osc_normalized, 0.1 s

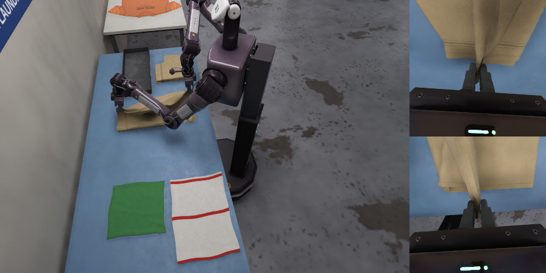R 280 5 156, -1 0 -100, 52 -86 0, 11. L 633 238 91, 19 12 -97, -52 86 1, 7. Base. Camera -190 968 1105, 22 -56 -80, -93 -36 0

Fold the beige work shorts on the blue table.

[-0.002, 0.008, 0.000, 0.000, 0.000, 0.000, 0.90, -0.001, 0.007, -0.001, 0.000, 0.000, 0.000, 0.89, -0.002, 0.004, 0.001]
